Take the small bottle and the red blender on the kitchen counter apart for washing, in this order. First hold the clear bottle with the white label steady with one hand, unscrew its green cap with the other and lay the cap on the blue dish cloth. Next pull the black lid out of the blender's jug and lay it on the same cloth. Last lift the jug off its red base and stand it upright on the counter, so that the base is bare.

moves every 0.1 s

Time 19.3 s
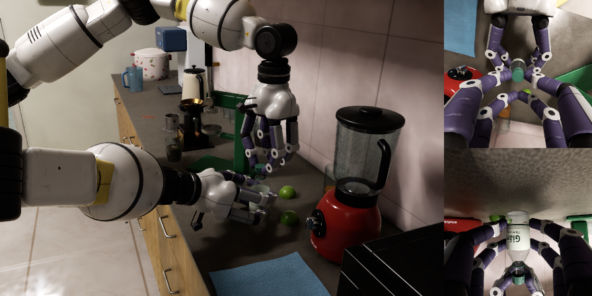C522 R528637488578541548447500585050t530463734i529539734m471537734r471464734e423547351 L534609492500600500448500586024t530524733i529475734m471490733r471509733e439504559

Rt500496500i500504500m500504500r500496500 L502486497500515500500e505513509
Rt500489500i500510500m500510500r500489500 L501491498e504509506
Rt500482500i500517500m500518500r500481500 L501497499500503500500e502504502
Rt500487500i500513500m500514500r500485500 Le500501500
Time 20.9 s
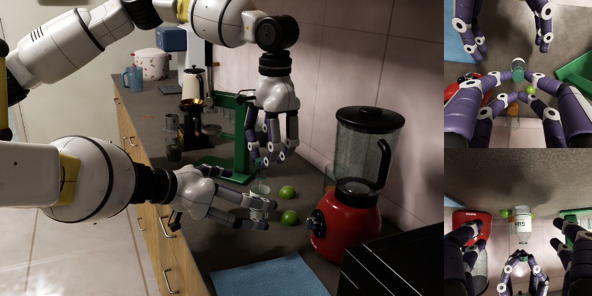C522 R515628475578540548448500585178t530399735i529602735m471602735r471398735e418537334 L535605491500600500460500592025t530525734i529475734m471490733r471510733e441507561

R508469457500497501500t500501500 Lm500517492r500483492
R512467457t500502500 Li501518493
R513468458500497501500e478473467
R514469459500498500500e477473469
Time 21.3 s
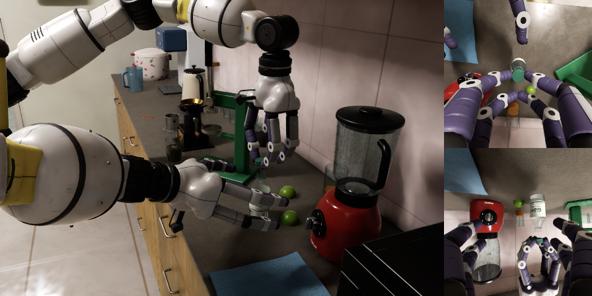C522 R518613455576540551444500583180t530397734i529602735m471602735r471398735e409526317 L535605491500600500460500592025t530526734i529475734m471490733r471510733e441507561

R516468460500498500500 Li501517494m500517493
R518466461500498500500
R521465463500498500500
R523466465500499500500
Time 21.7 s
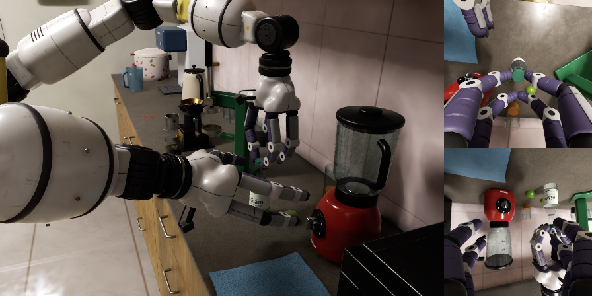C522 R525600439574540554441500581180t530397734i529602735m471602735r471398735e400517307 L535605491500600500460500592025t530526734i529475734m471490733r471510733e441507561

R527465468500499500500
R530466472499498500500 L499500499500501501500
R533464475 L497500491500503501500
R535466478500499500500 L495500481500506500500
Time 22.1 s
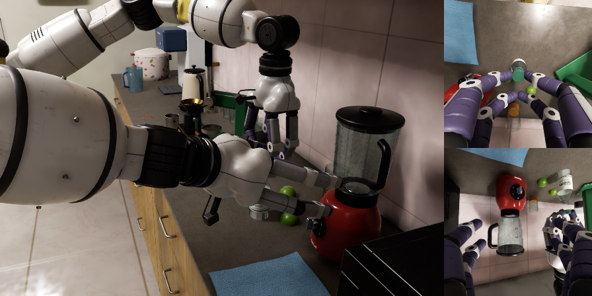C522 R538585427572540557438500579180t530397734i529602735m471602735r471398735e394507307 L534605489499600500462500593025t530526734i529475734m471490733r471510733e441507560

R537467481500499500500 L491499468500511500500
R540467484 L488499457500515500500
R541466488499500499500 L486499450501516500500
R542467490499500499500 L485499449500517500500
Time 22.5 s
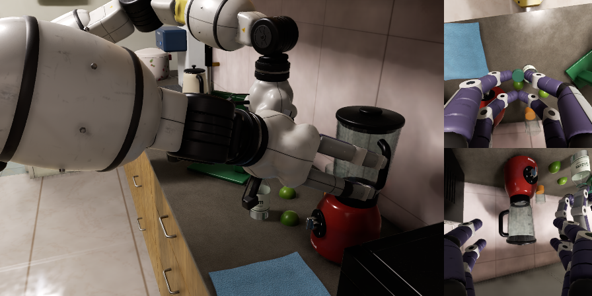C522 R554571420570540560435499576180t530397734i529602735m471602735r471398735e396501317 L529605473499600501481499598025t530526734i529475734m471490734r471510733e443508551

R542469490500500499500 L486498449499517499500
R544468492500500498500 L486498448499517499500
R541471492e518515523 L486499449500516500500e501502466
R538473493500501498500e519523517 L485499448499517500500e501502464
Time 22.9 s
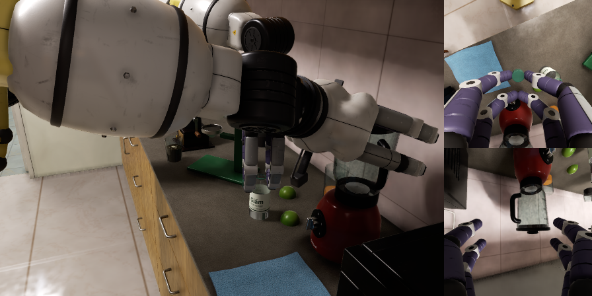C522 R571558416568540562433499574180t530397734i529602735m471602735r471398735e403503331 L523604452500600501505499600025t530526734i529475734m471490734r471510733e443509537

R531479493500501498500e517523511 L486499448499517500500
R522487495e512519506 L486499450499517500500
R511494498 L486501451499517500500
R504499499 L486504452499518500500
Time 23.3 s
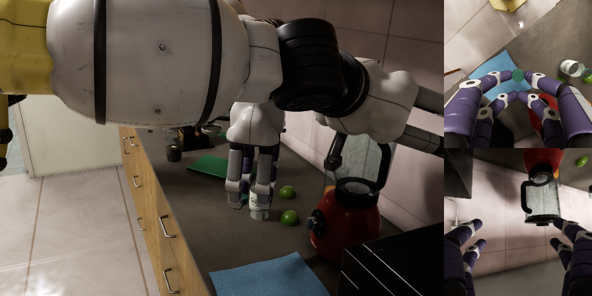C522 R580551414567541562432500574180t530397734i529602735m471602735r471398735e409510336 L517603430499600500531500595025t530526734i529475734m471490734r471510733e443512521

L488510459500518499500
L490515464499519499500
L493523473499518499500
L495528480499518500500
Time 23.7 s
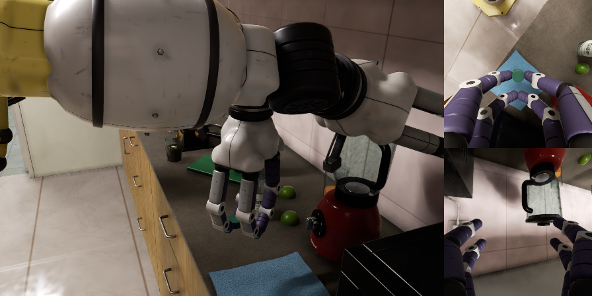C522 R580551414569539561433500575180t530397734i529602735m471602735r471398735e408510335 L513609415500600501555499583025t530526734i529475734m471490734r471510733e443518509

L496534486499518500500
L498538491499518499500
L499542496499518499500i501516494
L500544499499518500500
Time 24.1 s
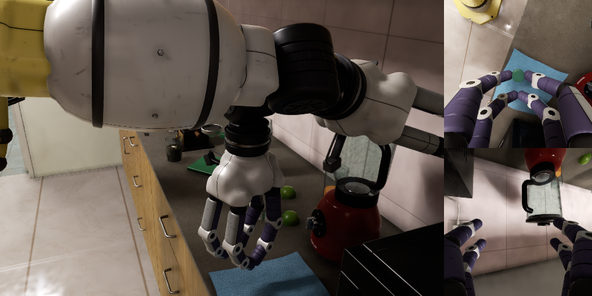C522 R580551414569539561434500575180t530397734i529602735m471602735r471398735e408510334 L511623411500600501574500568025t530526734i529475734m471490734r471510733e446527506

L501543501499517500500
L501541501499516500500
L500531500499513499500
L499522500499509499500
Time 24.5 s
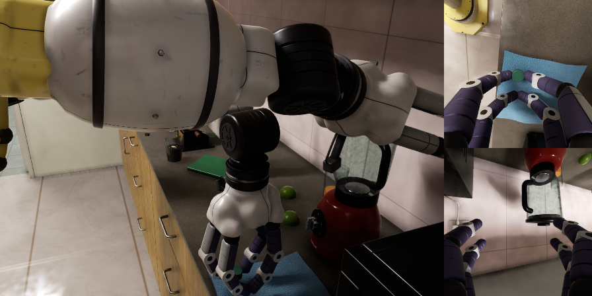C522 R580551414569539561434500575180t530397734i529602735m471602735r471398735e408510334 L511642411499600500589501545025t530526734i529475734m471490734r471510733e449537507

L500514500500506499500
L500511501500504500500
L500507500500502500500
Li500518494r500483493
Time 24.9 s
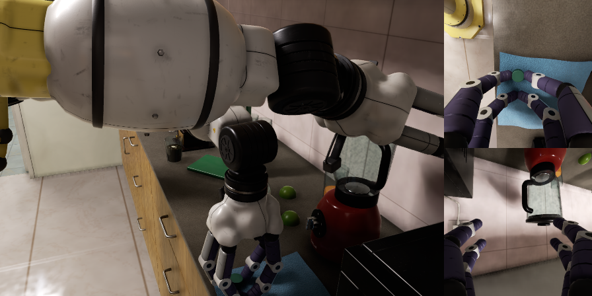C522 R580551414569539561434500575180t530397734i529602735m471602735r471398735e408510334 L511646411499600500592500539025t530525734i529474734m471490733r471510733e449539508

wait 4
L500503500
L500505500
hold
hold
hold
L500503500t500490497i500516495m500513494r500487494
L500501500t500499499i500505498m500497498r500503498
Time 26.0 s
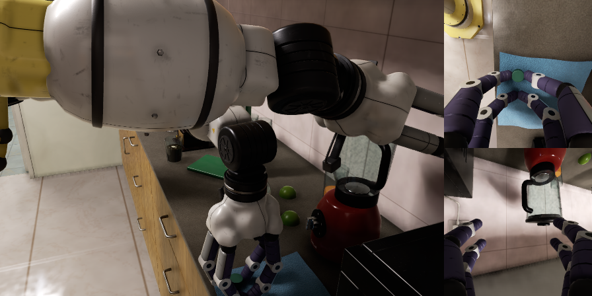C522 R580551414569539561434500575180t530397734i529602735m471602735r471398735e408510334 L511646411500600500592500539025t530525734i529474734m471490734r471510734e449539508

L500500500t500509500i500492500m500479500r500521500
L500498500t500512501i500488501m500473502r500527502
L500494500t500512501i500487501m500476502r500523502
L500490500t500510501i500489501m500484501r500515501
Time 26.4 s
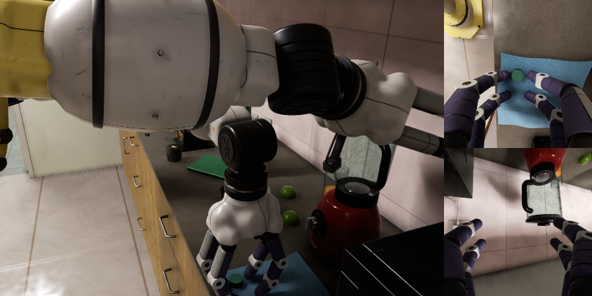C522 R580551414569539561434500575180t530397734i529602735m471602735r471398735e408510334 L511645411500600500592500539046t530536735i529464734m471466734r471533734e449538508

L499487500t500503500i500497500m500494500r500506500
L499487500t500499500m500499500r500501500
L500492500i500502500m500502500
hold
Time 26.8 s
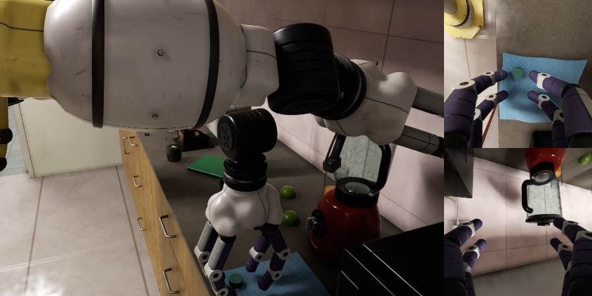C522 R580551414569539561434500575180t530397734i529602735m471602735r471398735e408510334 L511640411500600500592500539052t530539735i529461734m471461734r471538734e449536508

hold
hold
L500489499498500499500t500506500i500494500m500494500r500506500e499490505
L500479499496500499500t500518500i500482500m500482500r500518500e499484512
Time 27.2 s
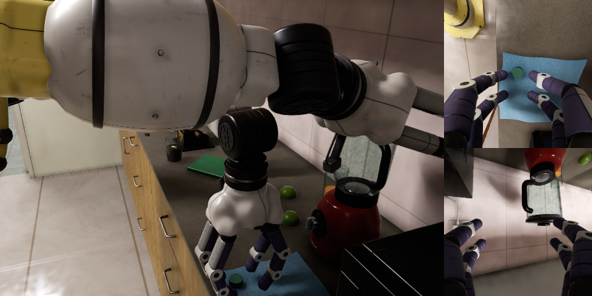C522 R580551414569539561434500575180t530397734i529602735m471602735r471398735e408510334 L511639410500600499592500539053t530539735i529461735m471461734r471539734e448535509

L502468495491499498500t500529500i500471500m500471500r500529500
L503468490486498497500t500534500i500465500m500465500r500536500
L506475484482498496500t500534500i500462500m500462500r500538500
L506487480480498497500t500526500i500471500m500470500r500529500
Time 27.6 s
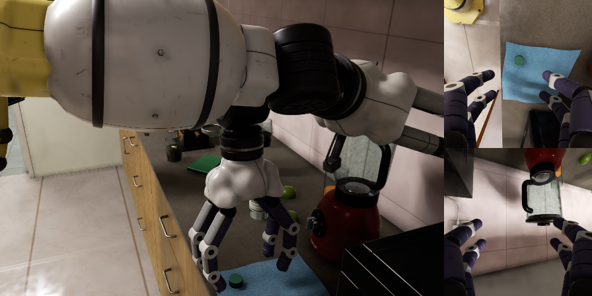C522 R580551414569539561433500575180t530397734i529602735m471602735r471398735e408510334 L513627406505598483591502541131t530579735i529422735m471422735r471578735e449528521

L508494477480497497500t500517499i500483499
L508495477479497497500
L507495477479497497500
L507494480479497497500t499500500
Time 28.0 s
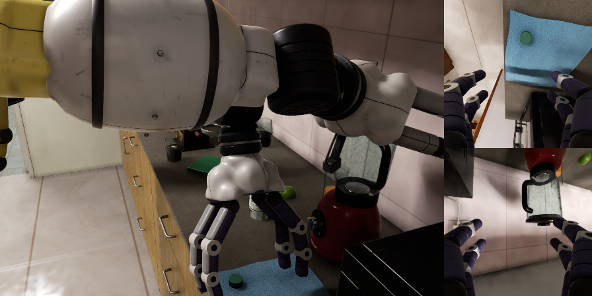C522 R580551414569539561434500575180t530397734i529602735m471602735r471398735e408510334 L516624396510591461590509543164t530596734i529405735m471405735r471594735e452531533

L507492484479497497500
L506490489479498496500
L505487495478497496500
L503484501479497496500
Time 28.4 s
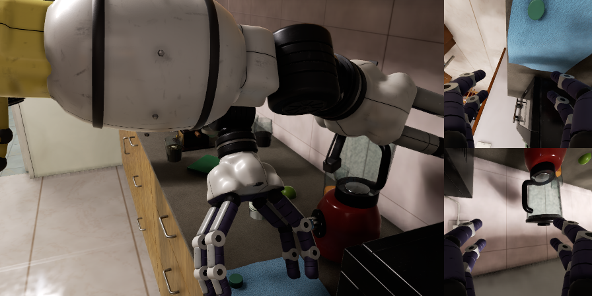C522 R580551414569539561434500575180t530397734i529602735m471602735r471398735e408510334 L519619388518574435588517543165t529595734i529405734m471405735r471594735e453537548

L501481509480497495500t501500500
L501476516480497495500
R498500502 L499471526480496494500
R497500504 L498469532482496494500e486484547
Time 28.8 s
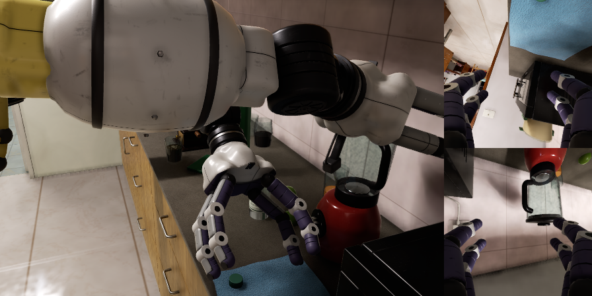C522 R580551414569539561434500575180t530397734i529602735m471602735r471398735e408510334 L520608393527552419587522543164t530595734i529405734m471405735r471594735e451538567

R497500503e500501497 L496476526487497496500e487481534
R498499501 L497487516493499498500e492489519
R500501500 L499495509497499499500e496497511
R499501502 L499494509497499499500e496500512
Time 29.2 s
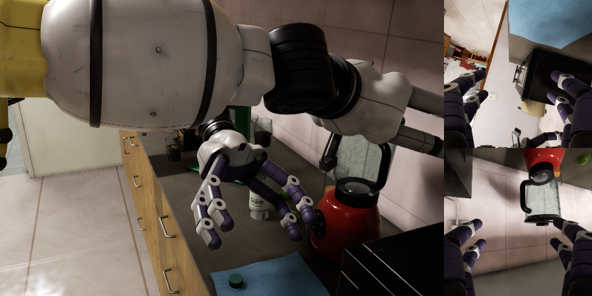C522 R579551415569539561434500575180t530397734i529602735m471602735r471398735e408510333 L519600401532539414587523543165t530595734i529405734m471405735r471595735e447530576

L496495509497499499500e498512516
R498499502 L497493510497499499500e499524522
R499500502 L499494509497499498500e500531522
R498501502 L501494511497499498500e499531521
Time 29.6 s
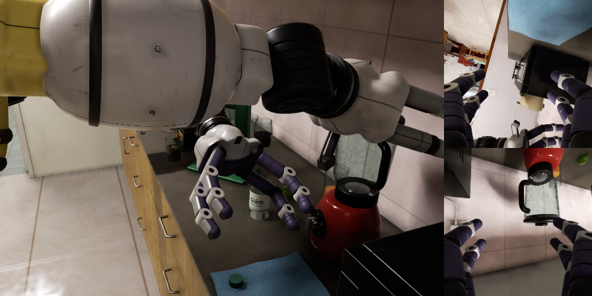C522 R579551416569539561434500575180t530397734i529602735m471602735r471398735e407509333 L519597406535536413587523544165t530595734i529405734m471405735r471595735e446539585

R497500504 L499491513496499498500e497535524
R496500504 L502488521495496497500e494549531
R494499507 L505485528493495495500e490557536
R492499509 L508484533493493494500e488556535
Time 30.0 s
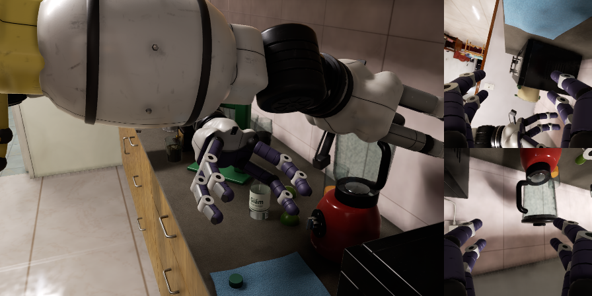C522 R577551418569539561434500575180t530397734i529602735m471602735r471398735e406508332 L520591414541529414585521548165t530595734i529405734m471405735r471595735e444556596

R490499511 L513484539494491494500
R488500512 L519485543496488493500
R486500515 L525489546498486493500e485544521
R486500516 L529494543500484494500e488543513
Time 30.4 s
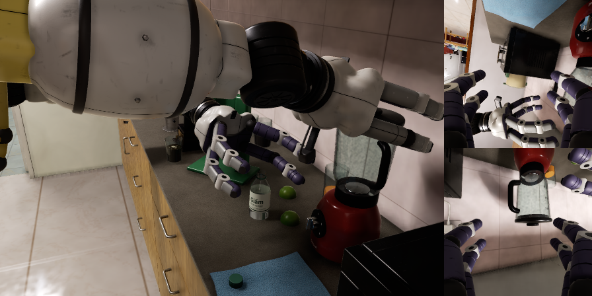C522 R572551423569539561434500575180t530397734i529602735m471602735r471398735e404504332 L528585432557522421578516560165t530595734i529405734m471405735r471595735e438574608

R487500514 L532499540502484495500e492547502
R488501513 L535503538504483497500e495551494
R490501512 L536506537505483498500e498545488
R491500510 L536507535506482499500e502527487
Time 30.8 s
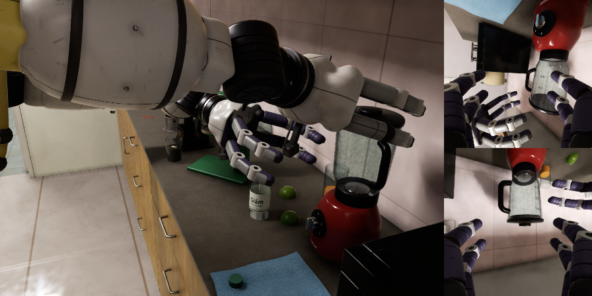C522 R567551429569539561434500575180t530397734i529602735m471602735r471398735e401500332 L543585449574524437563508577165t530595734i529405734m471405735r471595735e435590608

R492500509 L535506534506482499500e505511488
R494500507 L532505529506484499500e507502488
R496500505 L523505522505488500500
R497499503 L516503514503492500500
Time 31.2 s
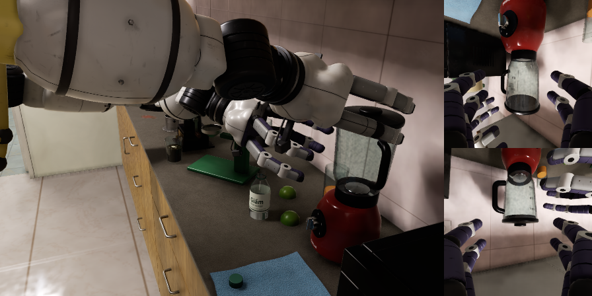C522 R564551432569539561434500575180t530397734i529602735m471602735r471398735e400498333 L557587463585527455546501589165t530595734i529405734m471405735r471595735e437592605

R498500501 L506501505501496500500
R499500500
L500501498
hold
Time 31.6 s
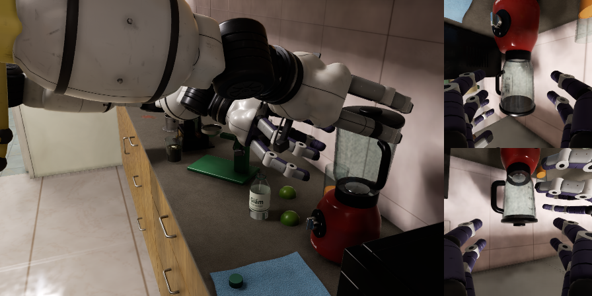C522 R564551432569539561434500575180t530397734i529602735m471602735r471398735e400498333 L558587465587528459543500590165t530595734i529405734m471405735r471595735e437593603

hold
R506501506t500504500i500497500m500498500r500502500 L506501496501496501500t500496500i500504500m500503499r500498499
R514502513t500505500i500496500m500496500r500504500 L514501491501493501500t500495500i500505500m500504499r500496499
R522505521t500505500i500496500 L524502485501492502500i500506500m500504500r500496500e519497464
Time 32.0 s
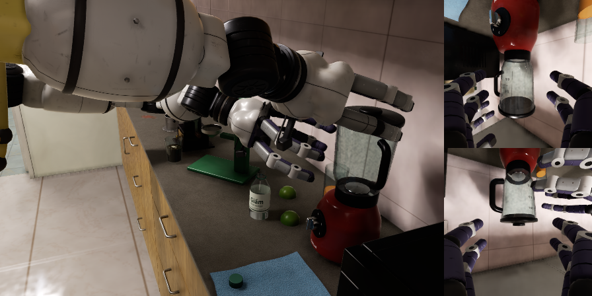C522 R566551435569539561433500575174t530401734i529600735m471600735r471400735e402499336 L561588463588529463539500592158t530592734i529408734m471407734r471592734e440593598

R527506526t500499500i500499500m500499500r500501500 L530504483501491503500t500497500i500505500m500505500r500495500e521493458
R529505529t500504501i500492501m500493501r500507501 L533502482501494504500
R530505528t500500501i500496501m500497501r500503501 L533502483502497503500t500498500
R527505525t500507501i500489501m500489501r500511501e518529533 L530502487501500502500t500502500i500502500m500502500r500498500
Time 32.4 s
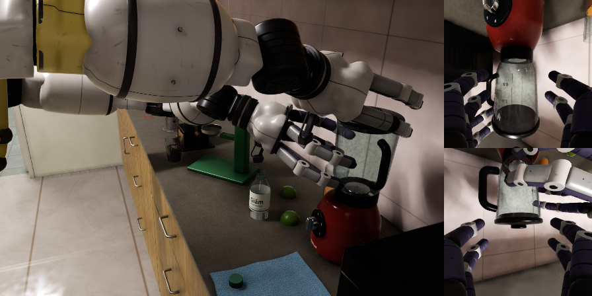C522 R578553446567540562432499574165t530404735i529594735m471595736r471405736e411509352 L575589457589534471531500595151t530589734i529412734m471412734r471588734e447590583

R521504521t500501500i500499500m500498500r500502500e516527525 L523501490501501502500t500497501i500507501m500508501r500492501
R515502514t500499499i500505499m500504499r500496499e510521516 L515500493500502501500t500498500i500500501m500501500r500500501
R510500510 L510499494500502500500i500498500m500499500r500502500
R505501505
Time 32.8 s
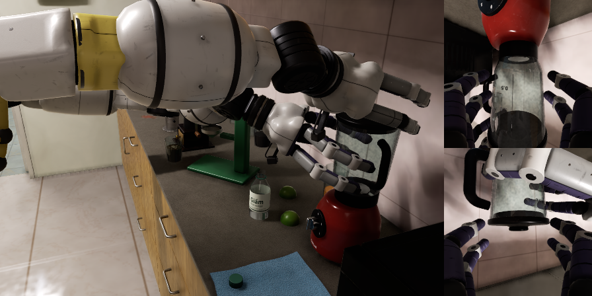C522 R585554452568540561433500574167t530404735i529596735m471596735r471404735e416519362 L582590453588536470533500595147t530587735i529414735m471415734r471586735e450588577

hold
L500499500
hold
R501500500t500508500i500495500m500495500r500505500 Lt500494500i500506500m500506500r500494500
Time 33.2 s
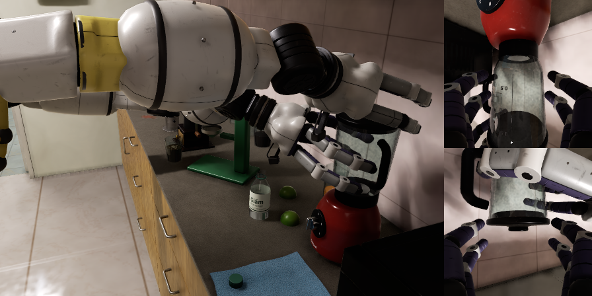C522 R585554453569539561434500575168t530403735i529597735m471597735r471403735e416519362 L583590453588536469533500594149t530587734i529413735m471413734r471588735e450588577

Rt500514500i500489500m500489500r500511500 Lt500488500i500512500m500512500r500488500
Ri500488500m500489500r500511500 Lt500489500i500512500m500512500r500488500
Ri500488500m500489500r500511500 Lt500493500i500512500m500512500r500488500
Rt500502500i500488500m500489500r500511500 Lt500496500i500512500m500512500r500488500
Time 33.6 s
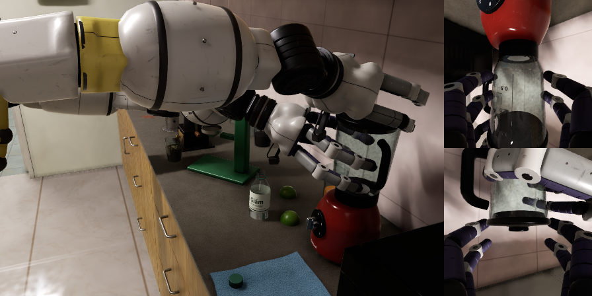C522 R585554453569539561433500575143t530417735i529585735m471585735r471415735e416519362 L583590453588536469533500594124t530575734i529425734m471426734r471576735e450588577

Rt500503500i500501500m500489500r500511500 Lt500496500i500512500m500500501r500501500
Rt500492500m500489500r500511500 Lt500494500i500499500m500499500r500501500
Rm500489500r500511500 Lt500503500i500501500m500502500r500498500
Rt500493500m500489500r500511500 Lt500494500i500515499m500517499r500481499
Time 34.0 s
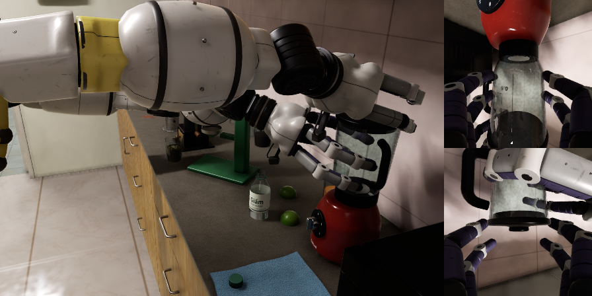C522 R585554453569539561434500575150t530411735i529587735m471572735r471428735e416519362 L583590453588536469533500594120t530573734i529427735m471426735r471577734e450588577

Rm500488500r500512500 L500500500t500483499i500533496m500533496r500466497
Rm500488500r500512500 Lt500474498i500542494m500543494r500456495
Rt500513500i500492500m500495499r500505499 Lm500541494
Rt500524500i500476501m500483497r500517497
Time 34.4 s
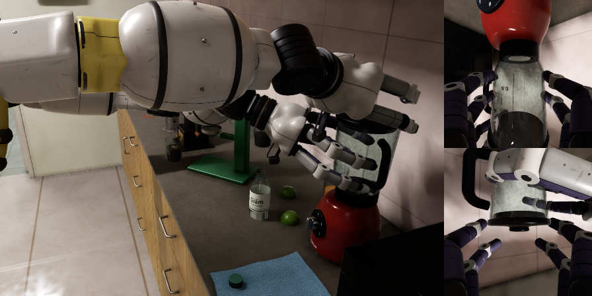C522 R586554453569539561434500575149t530412735i529587734m471558735r471441735e416519362 L583590453588536469533500594116t530572735i529431734m471430734r471575734e450588577

Rt500532499i500461499m500471494r500529494
Rt500529498i500457498m500469493r500531493
Rt500536497i500449495m500473493r500527493
Rt500536496i500448494
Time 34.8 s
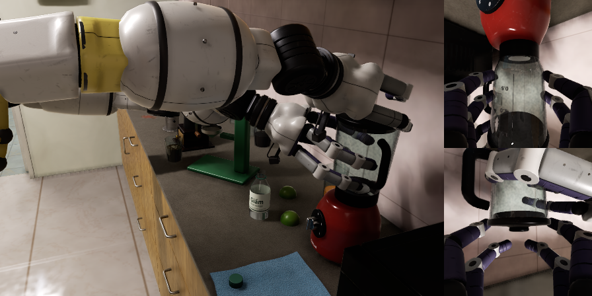C522 R585555453569539561434500575137t530421734i529584734m471526727r471474727e416519362 L583590453588536469533500594115t530572735i529431734m471430734r471575734e450588577

Ri500449495m500493499r500507499
hold
hold
hold
R500497500
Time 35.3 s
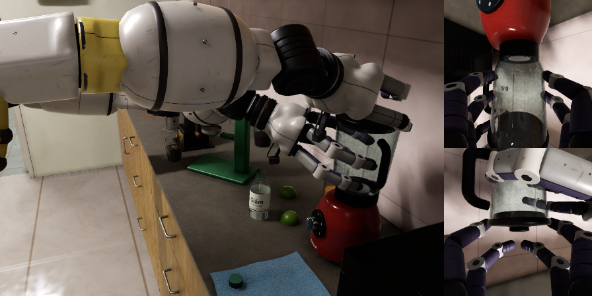C522 R586555453569539561434500575137t530422734i529585734m471519726r471481726e416519362 L583590453588536469533500594115t530572735i529431734m471430734r471575734e450588577

R500494500
R500491500
R499488499
R499487499e500499499
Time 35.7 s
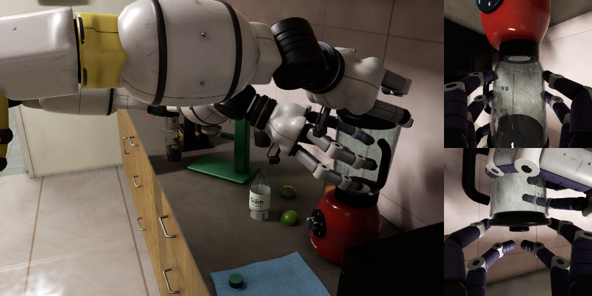C522 R586551453569539561434500575137t530422734i529585734m471519726r471481726e416518363 L583590453588536469533500594115t530572735i529431734m471430734r471575734e450588577

R499488499e500500498
R500490500
R500488501
R500491501
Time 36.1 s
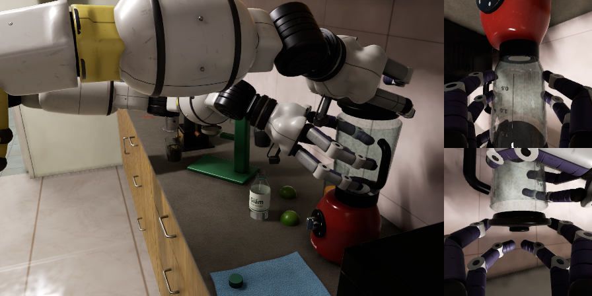C522 R585546453569539561433500575137t530422734i529585734m471519726r471481726e416518363 L583590453588536469533500594115t530572735i529431734m471430734r471575734e450588577

hold
hold
hold
R493500493
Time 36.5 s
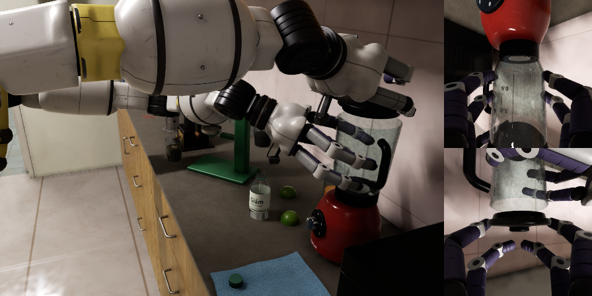C522 R585546453569539561434500575137t530422734i529585734m471519726r471481726e416518364 L583590453588536469533500594115t530572735i529431734m471430734r471575734e450588577

R485500484500502500500
R474498471500504500500
R467498465500504500500
R463499461500504501500
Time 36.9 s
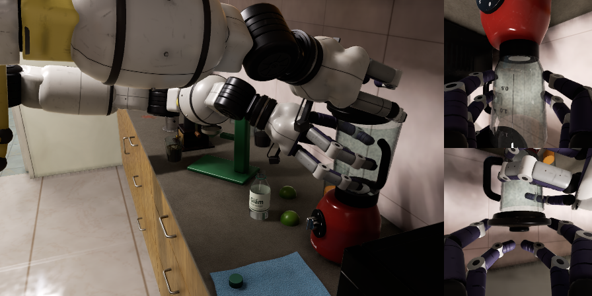C522 R575546441574537557439501579137t530422734i529585734m471519726r471481726e408504347 L583590453588536469533500594115t530572735i529431734m471430734r471575734e450588577

R462501459500504502500
R463501460499504502500
R463501461499504502500
R463505460499504502500
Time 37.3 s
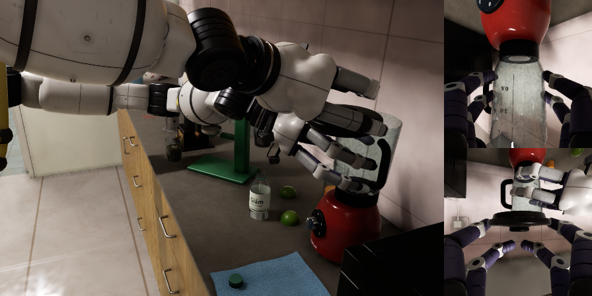C522 R559546424578537551445500584137t530422734i529585734m471519726r471481726e393488331 L583590453588536469533500594115t530572735i529431734m471430734r471575734e450588577

R463510460499504502500
R466520463499505503500
R471529468499506503500
R477540474499507502500
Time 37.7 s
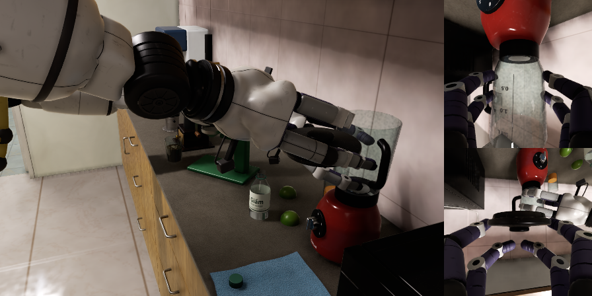C522 R545555409582537544453500588137t530422734i529585734m471519726r471481726e380480321 L583590453588536469533500594115t530572735i529431734m471430734r471575734e450588577

R483547482499506501500
R490553489499506502500
R495555494499506502500
R498556499499505501500
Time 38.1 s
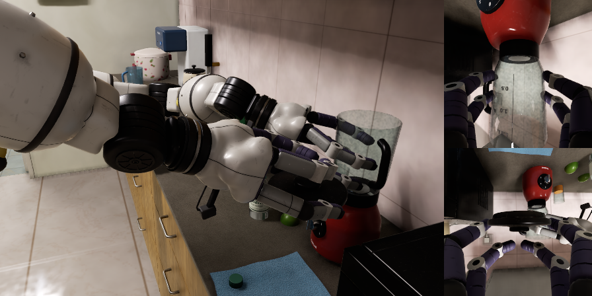C522 R541577404585538536461500592137t530422734i529585734m471519726r471481726e382482321 L583590453588536469533500594115t530572735i529431734m471430734r471575734e450588577

R500556501499505501500e525528499
R500557501500505501500e527538489
R500556500500505501500e527547482
R499556501500505500500e526556476
